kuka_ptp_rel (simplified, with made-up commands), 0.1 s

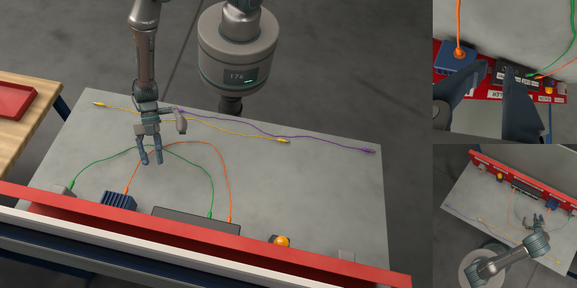R joints 51 56 112 -66 -46 21, 527 -352 980, 78 8 -62, -3 99 10, 34. Torso joints 376. Base. Camera 1013 -211 1917, -50 7 -86, 10 100 2

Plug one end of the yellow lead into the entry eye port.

PTP_REL {A1 -0.50, A2 -0.12, A3 1.72, A4 -1.81, A5 -1.07, A6 -1.34}
